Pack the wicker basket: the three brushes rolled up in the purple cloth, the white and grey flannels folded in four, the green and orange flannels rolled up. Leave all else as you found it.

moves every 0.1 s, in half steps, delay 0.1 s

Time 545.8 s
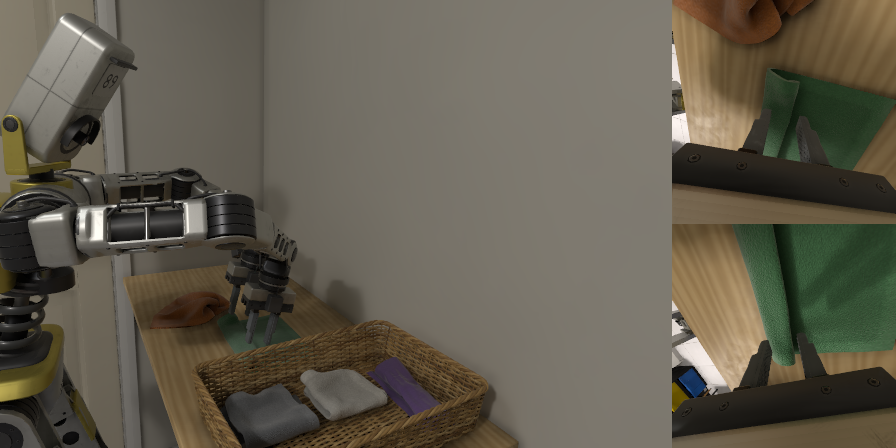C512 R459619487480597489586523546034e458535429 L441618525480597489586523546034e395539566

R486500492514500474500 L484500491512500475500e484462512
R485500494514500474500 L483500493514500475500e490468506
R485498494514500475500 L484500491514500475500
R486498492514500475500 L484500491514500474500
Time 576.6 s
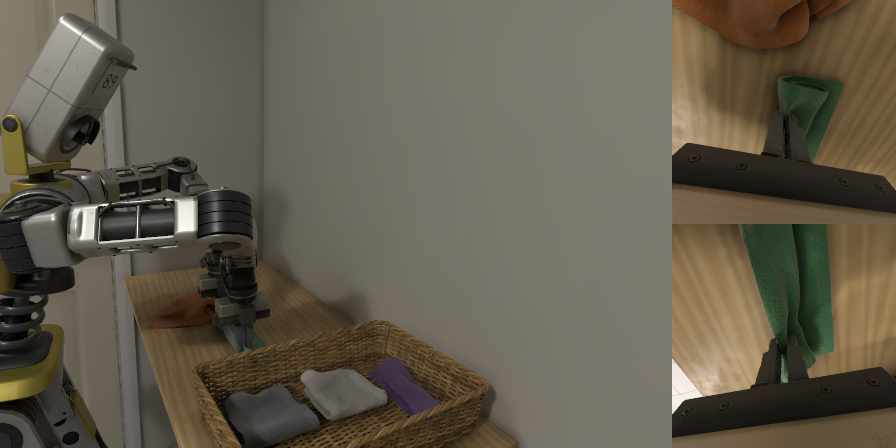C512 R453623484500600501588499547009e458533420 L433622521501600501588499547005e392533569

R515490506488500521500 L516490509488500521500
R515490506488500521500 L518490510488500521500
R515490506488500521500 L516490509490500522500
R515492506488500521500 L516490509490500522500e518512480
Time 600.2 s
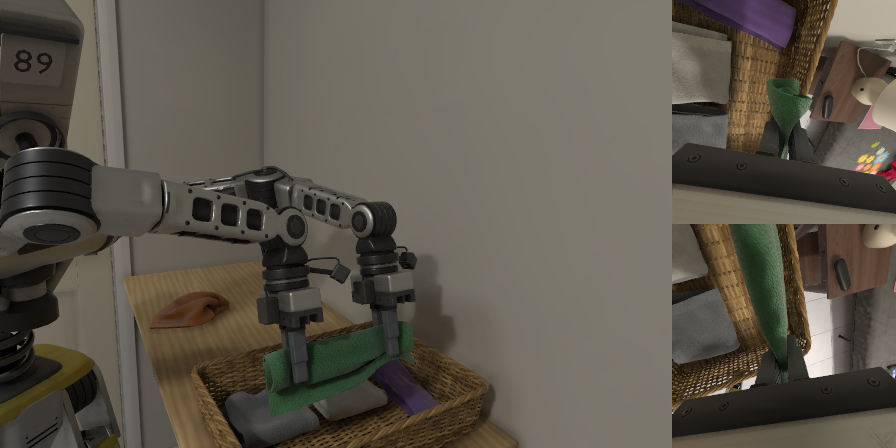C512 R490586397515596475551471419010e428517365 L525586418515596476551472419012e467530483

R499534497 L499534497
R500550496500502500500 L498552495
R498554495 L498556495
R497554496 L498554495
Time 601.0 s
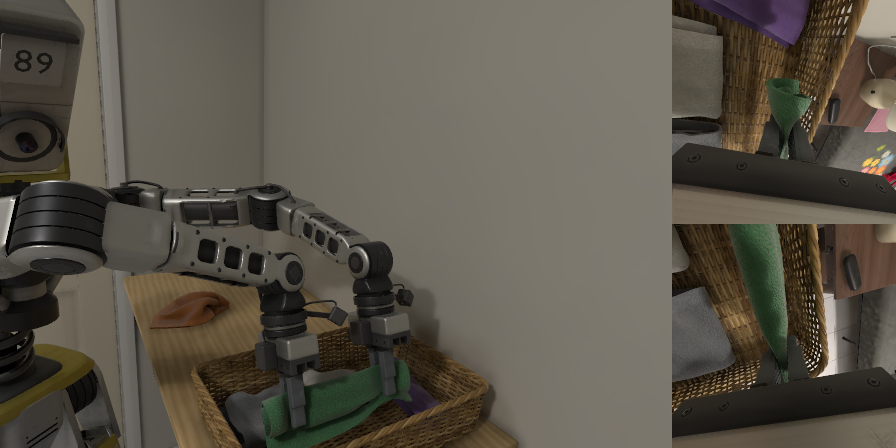C512 R489605395515596475551471419010e431526364 L525604417515596475550471419012e468539482

R499536497 L499536497500502500500
R500526500503502499500 L501524498
R499524502 L500524500
R500524500502502501500 L500524500502500501500
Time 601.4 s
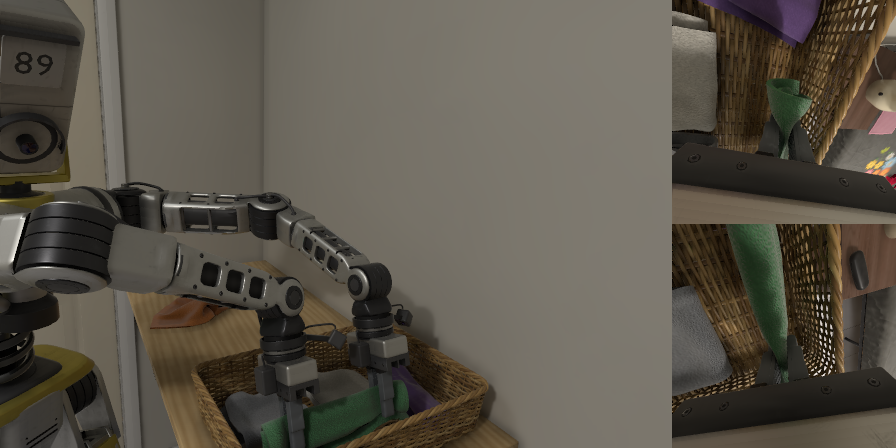C512 R489613395515596476550471418010e432531365 L525613416515596475550471418012e468543480

R500524500 L500524500
R499522502504502502500 L499522502504502502500
R497516505507502504500 L497518505507502504500
R494514506509500505500 L495514509509502505500
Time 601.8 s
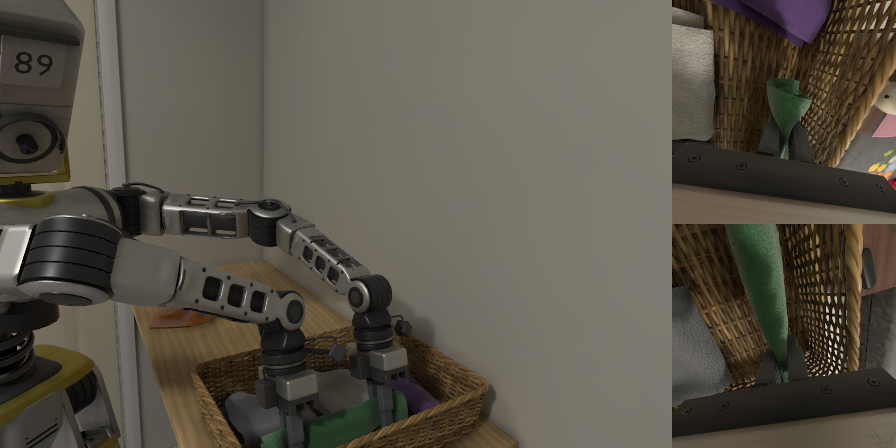C512 R489618395514596477550473418010e432535365 L525618416514596477551473418012e468546479

R494514506509500505500 L495514509511502504500
R494514511511502506500 L495512509511502504500
R494514511511502506500 L495512509511502506500
R495512509511500506500 L494512511511500506500
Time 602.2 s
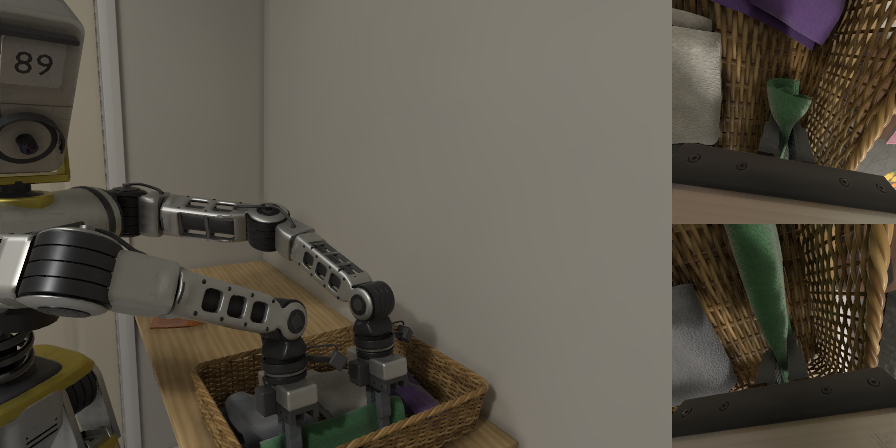C512 R488621397510598483551480416010e432537364 L524621418511598483551480416012e468548475

R492508510511500506500 L492510510511500506500
R491506511511500506500 L491508511512500507500
R493506512512500507500 L492506514512500507500
R494506511511502509500 L492506514512500507500
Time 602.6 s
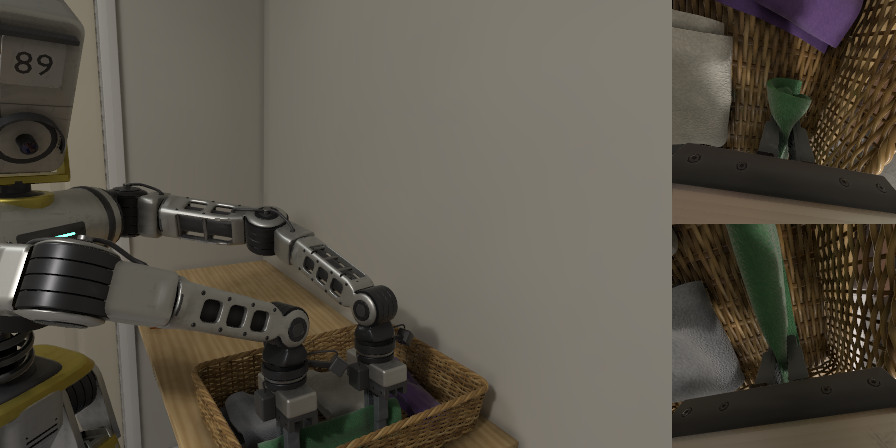C512 R487623399506599490552489415010e432540362 L522623420506599491552489415012e467549471

R491506511511502509500 L493506512511502509500
R492504510509500505500 L495504509509502505500
R497502505505500503500 L497502505504500502500
L499500502
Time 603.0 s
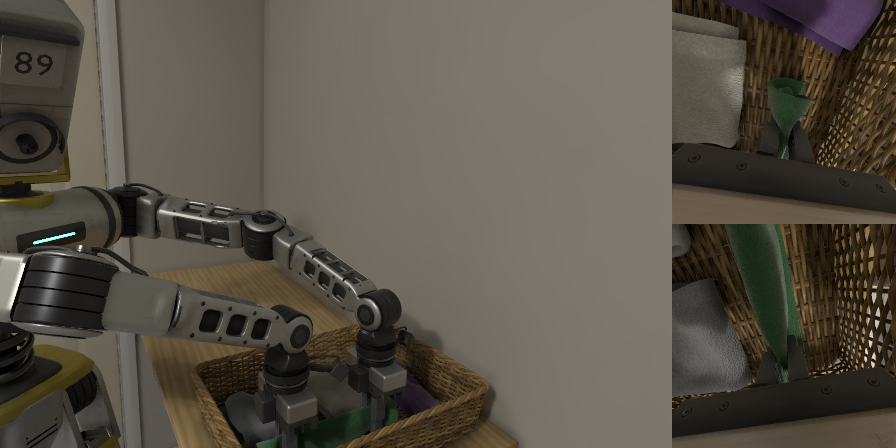C512 R486624401501600498552497414010e432542361 L521624423501600498552498414012e467550468

hold
hold
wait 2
R497502501
hold
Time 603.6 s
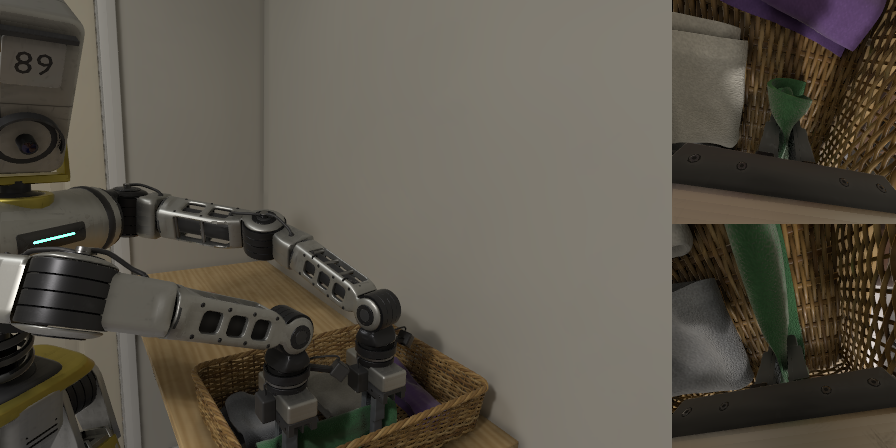C512 R485625401501600498552498414010e432542361 L521624423501600498552498415012e467550468

hold
hold
R503500495500500500500 L502500496
R506502489 L505502491500500500500
R508502486498500499500 L508502490498500499500
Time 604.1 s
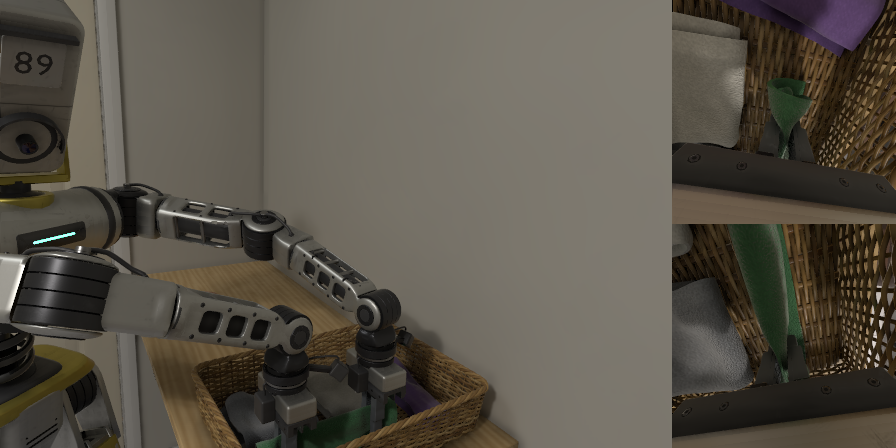C512 R485625401501600498552498415010e432542361 L521624422501600498552498415012e467550468

R507504488 L508502490
R506504489498502499500 L506502489499500497500
R507504488496502498510 L506504489497500496510
R508502486496500498500 L508502490496500498508
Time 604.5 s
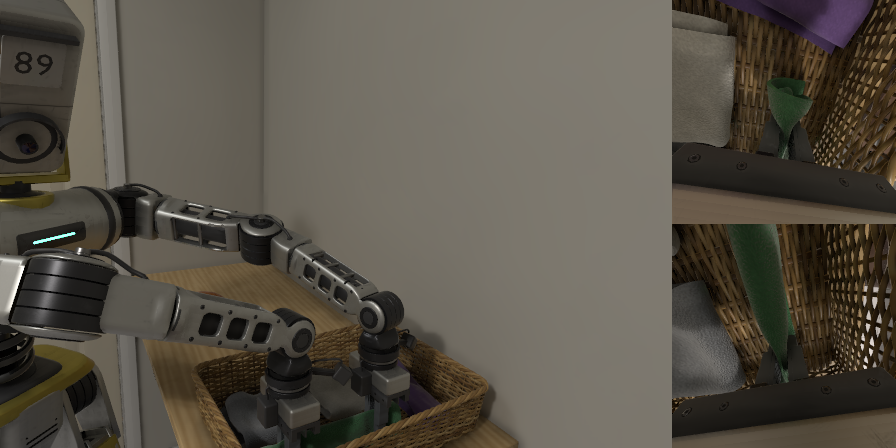C512 R487625399502600497552496415010e432543361 L522625420502600497552496415012e466552465

R507500488496500498513 L508500490496500498514
R506500489495500497500 L506498489495500497500
R507498492493500496509 L506498489493500496518
R506498494493500496500 L505498491493500496500
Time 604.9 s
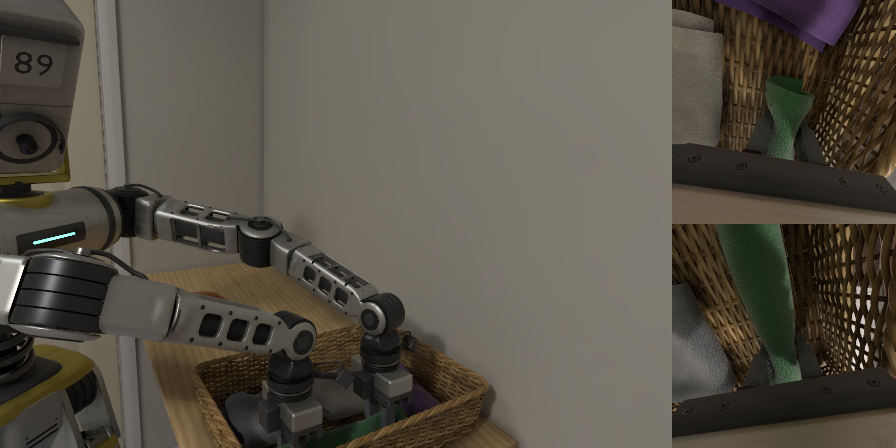C512 R488625396504600493551492415029e432543361 L524625418504600493552492415029e466552464

R505496491496500495508 L505498491495500497508
R505496491496500495500 L507498492495500497500
R505498491495500497500 L505498491495500497500
hold
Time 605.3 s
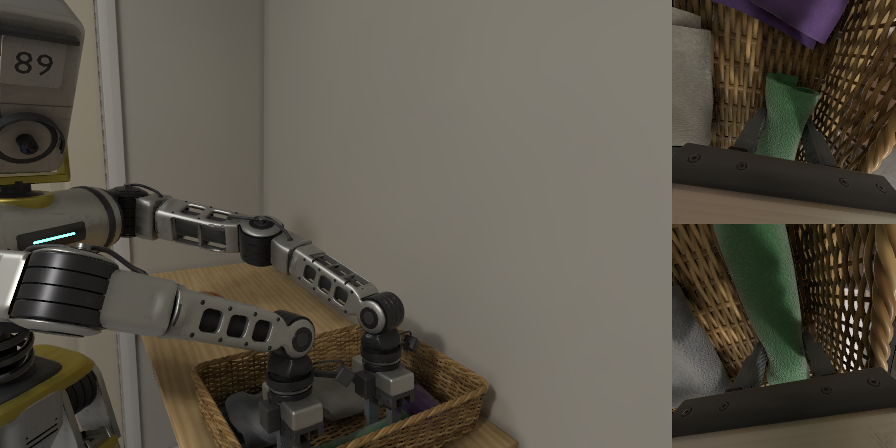C512 R490625394507599489551487415046e432541361 L525624416507599489552487415046e466552465

hold
hold
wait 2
R500496504498500499510 L499496502498502499510
R499492506496498498512 L498494504498502499512
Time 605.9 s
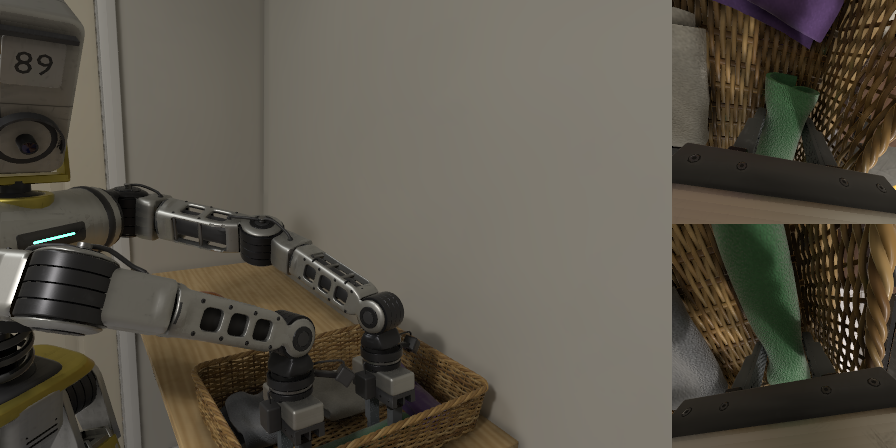C512 R490625394507599488551486415046e432541362 L525624415507599488552486416049e466552465

R498488504496498498500 L498488504496500498500
R499484502 L499486502e504482514
R500482500498500499500 L500484500498500499500
R500482500498500499500 L498482499
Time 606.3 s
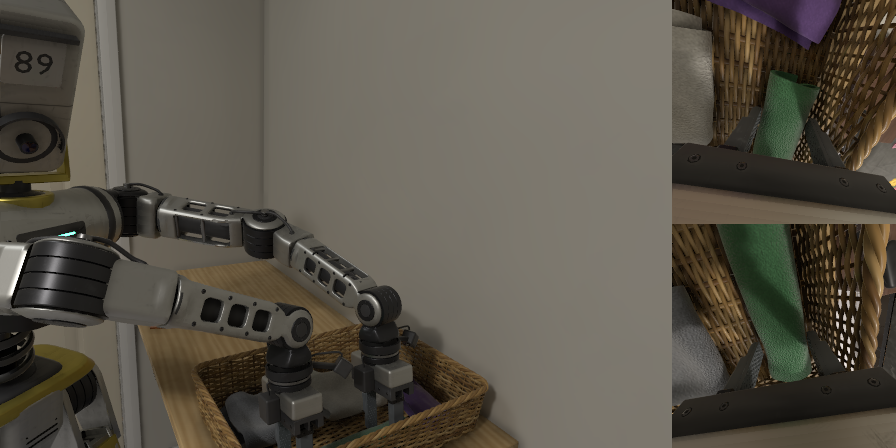C512 R490622395509599486552483416058e432539362 L525622416509599486551483416058e467550469

R500484500498500499500 L499482502498500499500
R500484500498500499500 L500484500
R500482500496500498500 L500484500498500499500
R499482502 L500482500498500499500
